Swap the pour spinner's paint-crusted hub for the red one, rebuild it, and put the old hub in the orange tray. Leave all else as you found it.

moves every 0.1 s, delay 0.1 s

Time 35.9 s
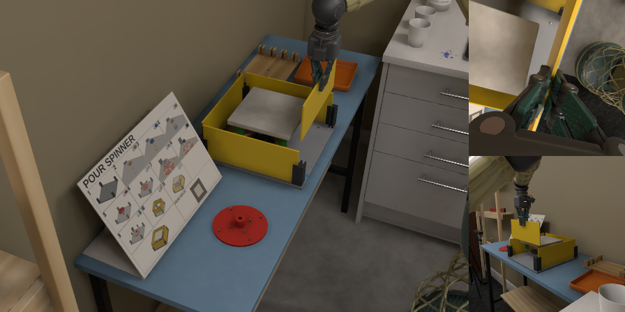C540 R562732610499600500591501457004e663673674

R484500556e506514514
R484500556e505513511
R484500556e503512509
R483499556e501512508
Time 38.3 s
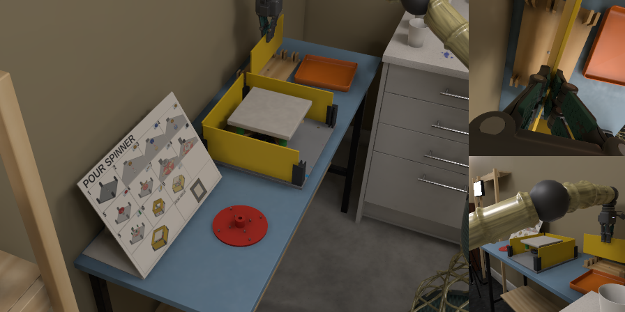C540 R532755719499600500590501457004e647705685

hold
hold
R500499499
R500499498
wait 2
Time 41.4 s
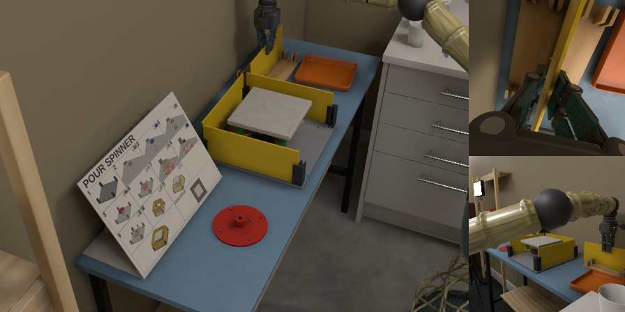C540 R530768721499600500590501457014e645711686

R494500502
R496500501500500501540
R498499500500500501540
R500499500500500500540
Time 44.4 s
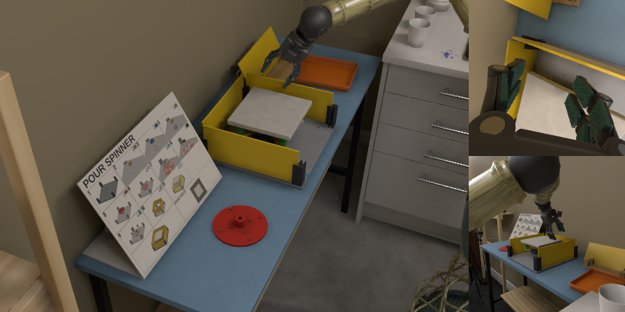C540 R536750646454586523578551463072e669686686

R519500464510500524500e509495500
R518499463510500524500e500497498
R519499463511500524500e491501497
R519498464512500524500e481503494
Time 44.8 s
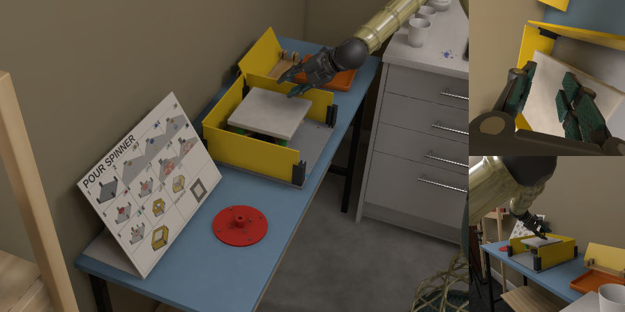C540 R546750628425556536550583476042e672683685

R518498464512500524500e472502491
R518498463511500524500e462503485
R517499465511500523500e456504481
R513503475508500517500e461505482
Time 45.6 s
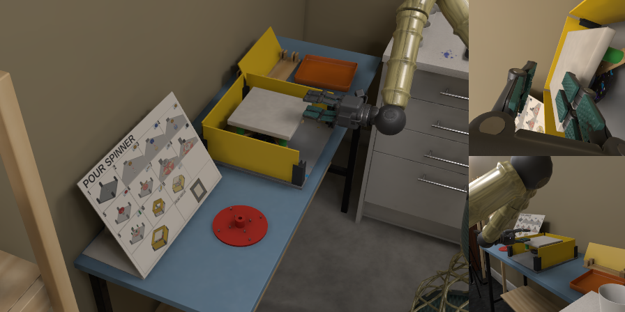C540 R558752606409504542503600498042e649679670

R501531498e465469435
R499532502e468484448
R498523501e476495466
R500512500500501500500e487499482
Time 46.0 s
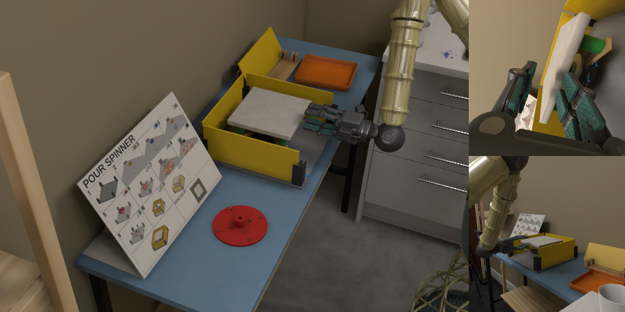C540 R558763604409499542499600500042e635665645

hold
R500501501
hold
hold
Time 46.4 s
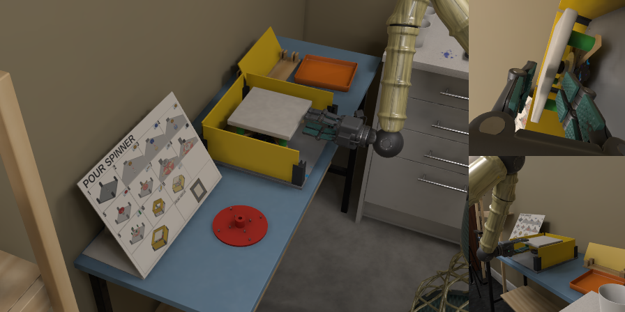C540 R558766604409499542499600500042e632665641

hold
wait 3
R496501501e499497495
R492502503e498494491
R487502505500500499500e499493488
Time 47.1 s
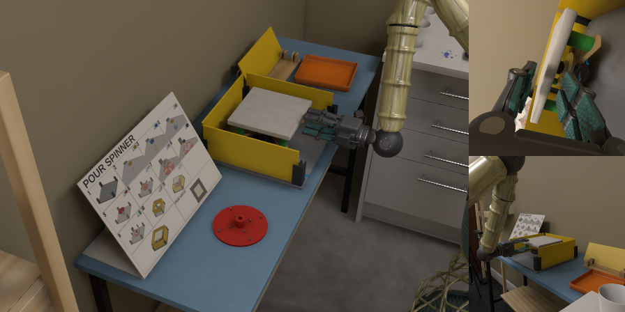C540 R557766605409499543499600500042e632664639

R483501507e499492487
R485501507e499493489
R490500505e499495492
R496500502e500497496
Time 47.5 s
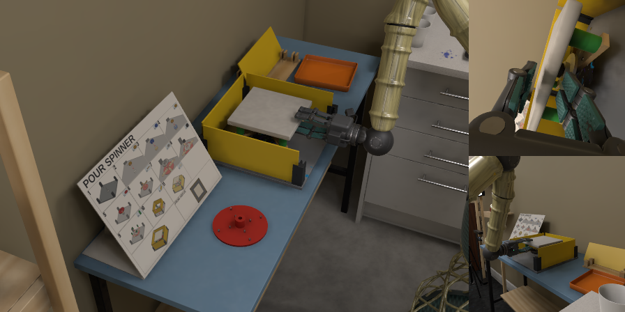C540 R551767608409500543500600500042e631662635

R499499500e501499499
Re501499501
R500500499499500500460
R500500499500499500460
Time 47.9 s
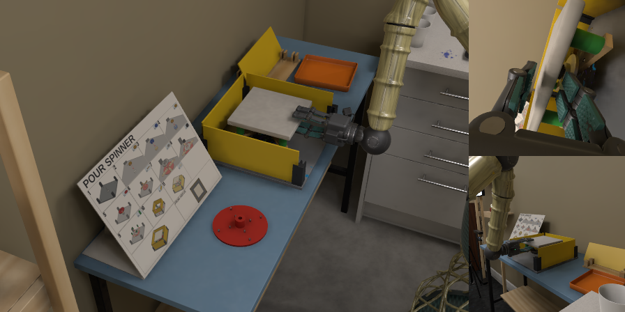C540 R550767608410500543500600500042e631662634

R500500500500500500460
R500500500500500500500
hold
hold
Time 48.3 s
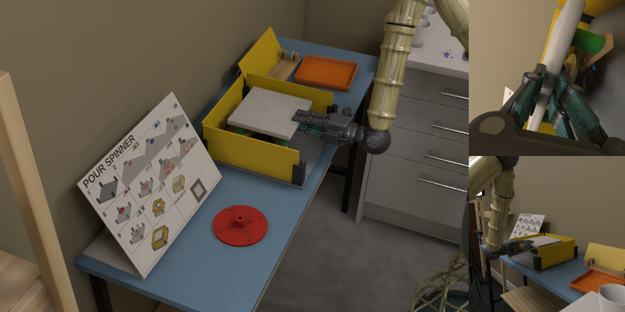C540 R550767608409500542500600500017e631662634

hold
hold
R500492500
R500483500
R500470500500500500500
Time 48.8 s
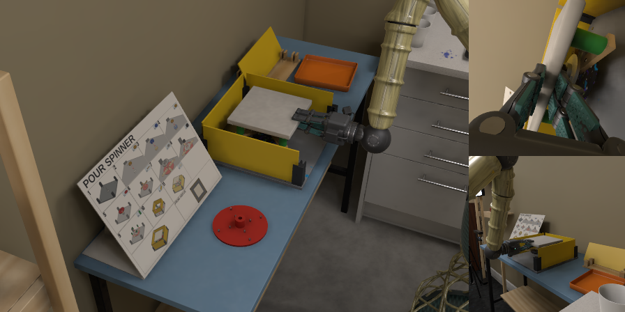C540 R550765608409500542500600499017e632661634

R499461502499500498500
R495456511497500493500
R492456520494500487500
R490457528492501482500
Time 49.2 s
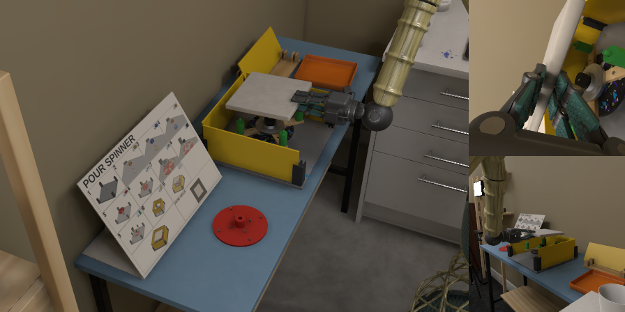C540 R549749612410509542508600496017e649649636

R488458530490500479500
R489464526491500481500
R491470522492500484500
R492474519494500486500
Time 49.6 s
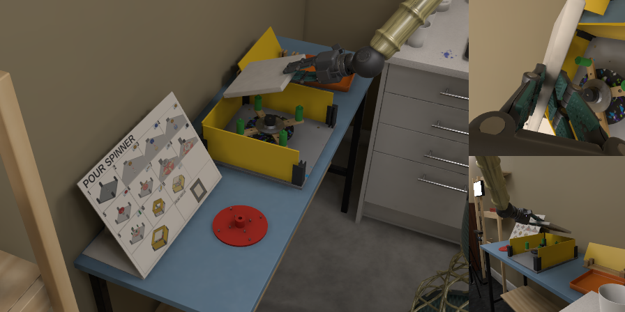C540 R544732624417541539537591482017e678637637

R493475517494500487500
R494477515495501489500e509487472
R493479514496501490500e506500503
R493482515496500490500e504512534
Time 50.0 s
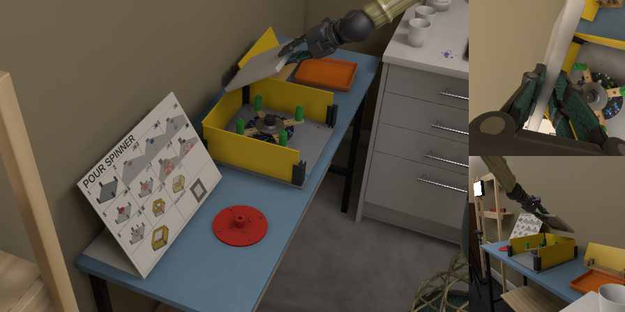C540 R541722631427559535553581475017e686629623

R494483517495500489500e502522552
R492481521493500486500e494528555
R490480525491500482500e485530548
R491486533491499481500e480530540
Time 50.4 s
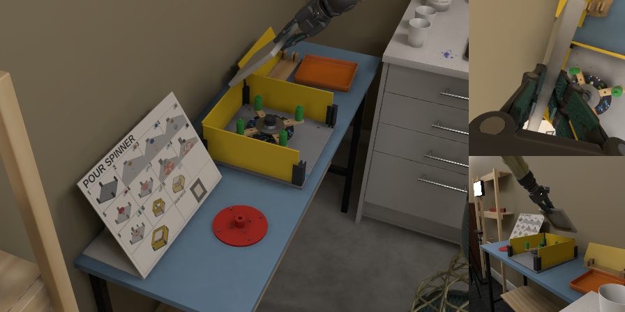C540 R538714639441575528568566467017e686637642

R495495541492499483500e480527532
R500498548494500486500e484524527
R504499553495500489500
R506500555495500490500
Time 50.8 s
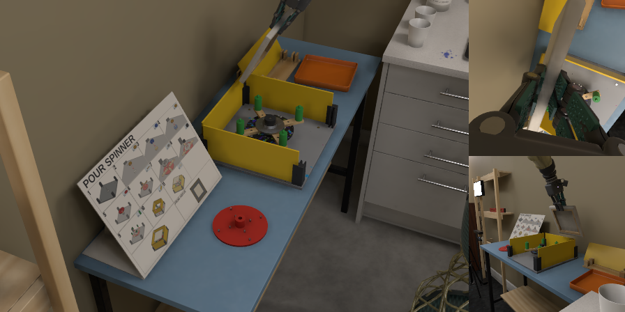C540 R537711658461590518582543462017e679649657

R506500556496500490500
R506500556496501490500
R506500555496501490500
R506501555497500490500
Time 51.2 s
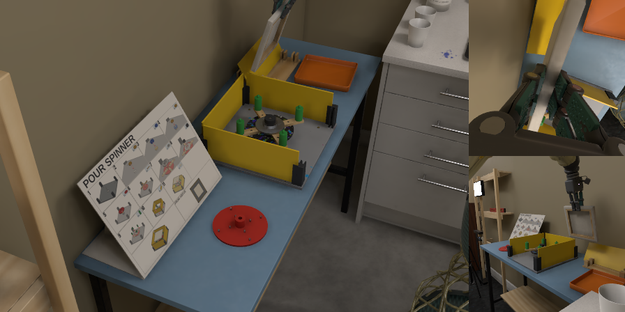C540 R540711683476597510587526458017e674658665

R506503556497500490500
R506506555496500489500
R506507553496500490500
R504507544498501492500
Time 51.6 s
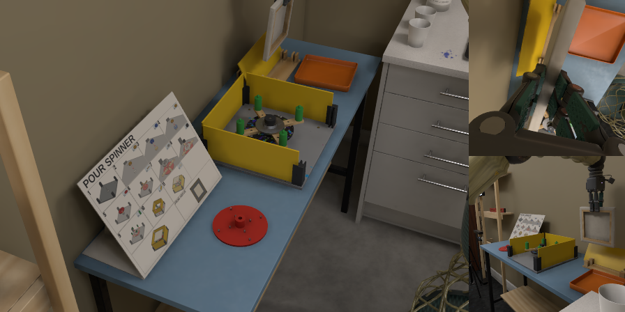C540 R543713708491600503590509458017e663667669

R503504532499501494500
R501501515500500496500
R500499504
hold
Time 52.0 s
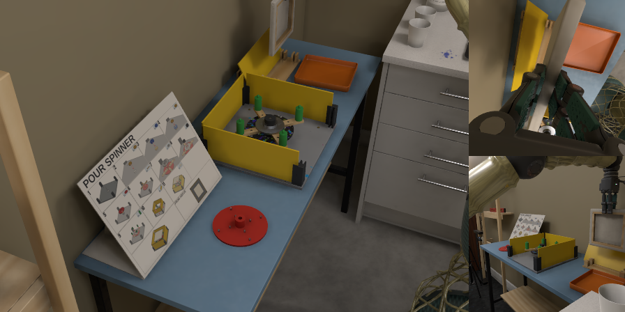C540 R544716720499600500590501457017e653675669

hold
hold
hold
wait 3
R499504498
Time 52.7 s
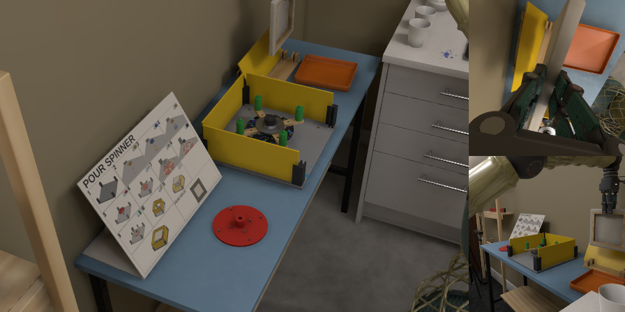C540 R544715720499600500590501457017e652675669

R499512498
R499522498
R500529499
R500533499e507509511
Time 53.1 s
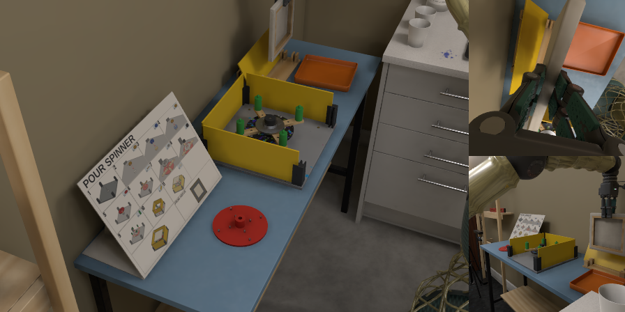C540 R544724719499600501590501457017e654676671

R500534499
R500533499
R500531499
R500525499
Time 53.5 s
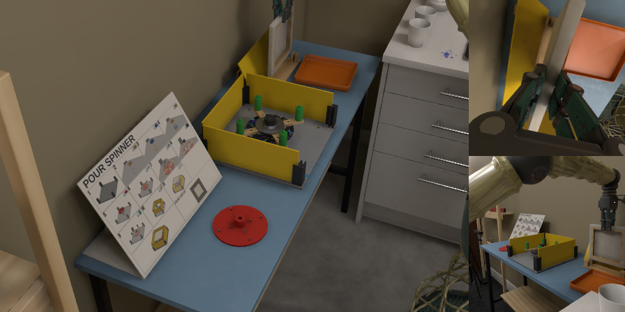C540 R544738719499600500590501457017e656679675

R500519499
R500512499
R500506499
R500502499
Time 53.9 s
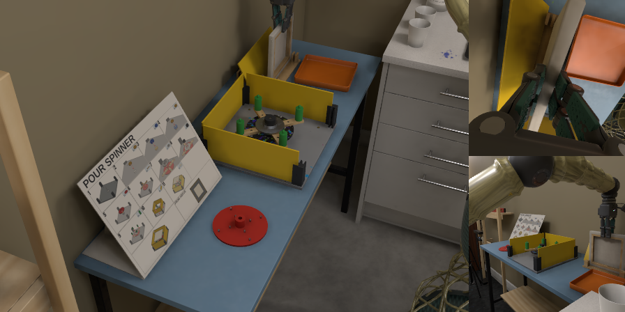C540 R543746719499600500590501457017e656681676

hold
hold
R500500499500500500525
hold
hold
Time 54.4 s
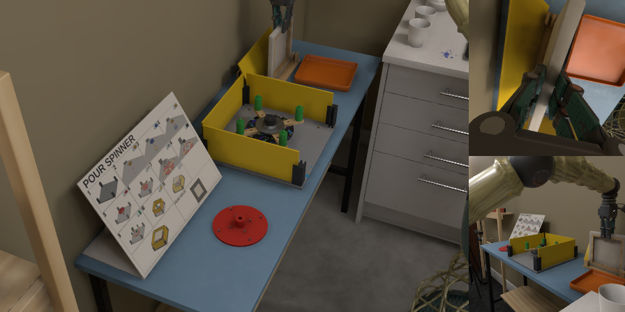C540 R544746719499600500590501457021e656681677

hold
hold
hold
R500493499
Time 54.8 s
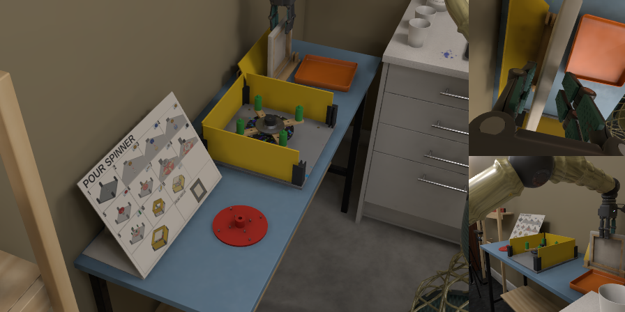C540 R543746719499600500590501457042e656681677

R500486498
R499479495
R497477490
R492483477e498492493
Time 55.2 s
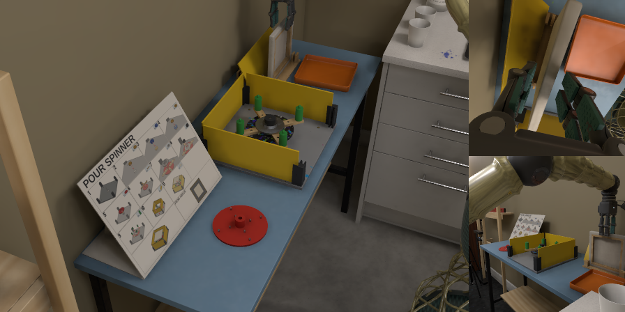C540 R543741719499600500590501457042e656680675

R488491463
R484497452
R482499447
R481500444
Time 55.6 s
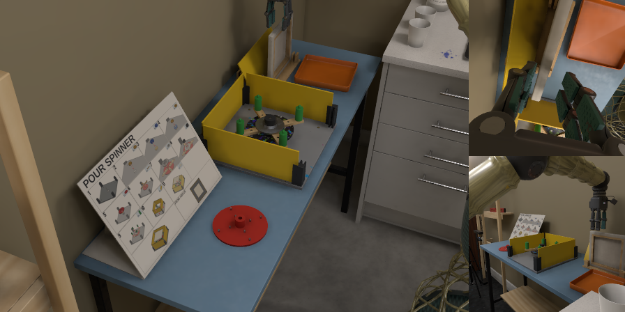C540 R538737705499600500590501457042e654675671

R482501445500500500504e489491484
R482504446e487494485
R482508446
R482511446
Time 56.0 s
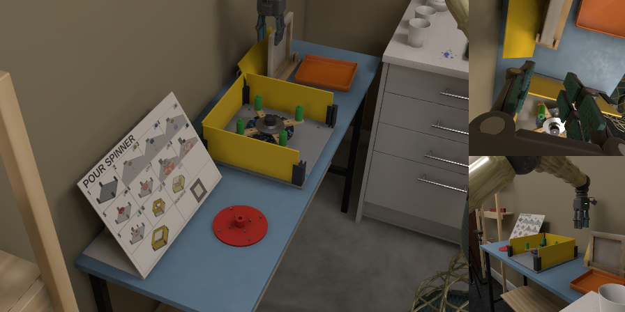C540 R530737681499600501590501457046e649670663

R481512445
R481512445
R482512446e480499481
R482512446e480501480
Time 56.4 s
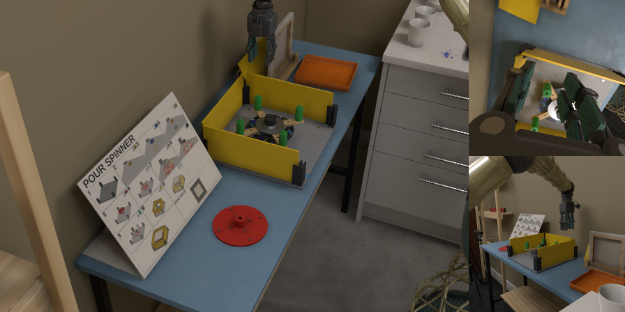C540 R522743658499600501590501457046e641668654

R482513446e478501477
R482513445e477501475
R482513445e477502474
R482513446e477503473
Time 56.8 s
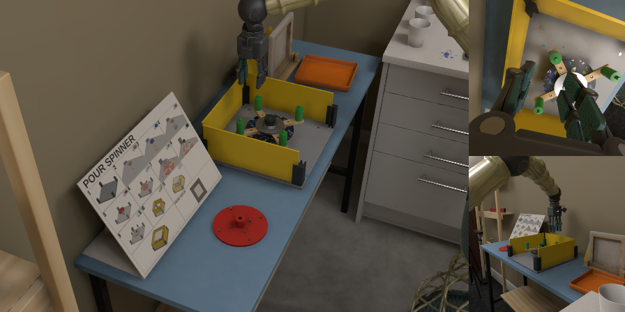C540 R514748634499600501590501457046e632668644

R483512450e478504474
R486509460e482504479
R491506473
R496502487
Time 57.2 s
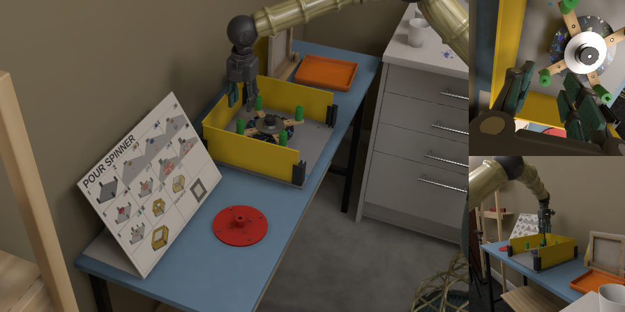C540 R506753613500600501590501457046e622670633

hold
hold
hold
hold
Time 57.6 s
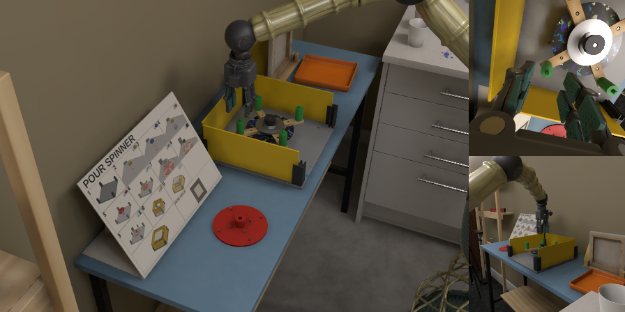C540 R505754610499600500590501457046e621670631

hold
hold
R501500501
hold
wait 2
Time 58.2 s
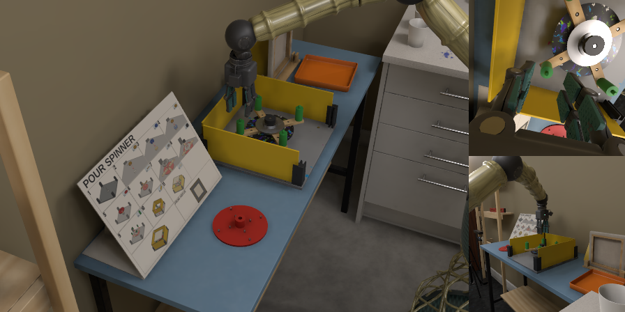C540 R506754610499600500590501457046e621670631

R500505500500500500492
R500511500
R499519500
R499525500
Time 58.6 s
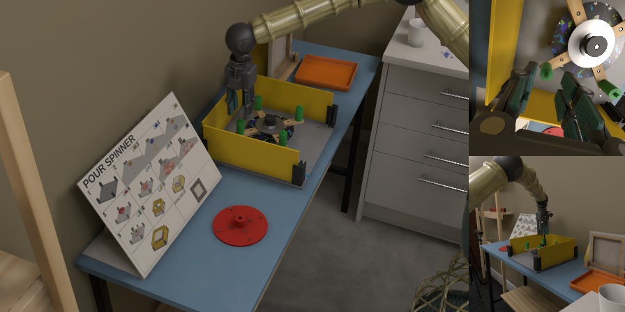C540 R506757610499600500590501457038e621670631

R500526499
R500522500
R500515500
R500508500
